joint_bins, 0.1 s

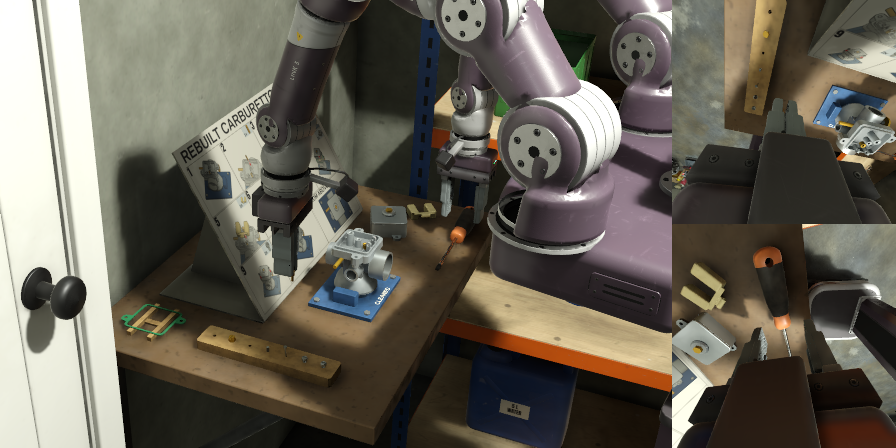R joints 18 47 34 96 4 3 59, 371 -291 63, -1 1 -100, -99 -15 0, 50. L joints -6 40 28 90 -1 21 22, 450 147 139, 0 1 -100, 25 -97 -1, 6. Torso joints 834. Base. Camera -231 1104 852, 46 -74 -48, -84 -54 3

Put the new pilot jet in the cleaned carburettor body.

128 128 128 128 128 128 128 135 118 128 127 127 132 130 132 18 128 128 128 128
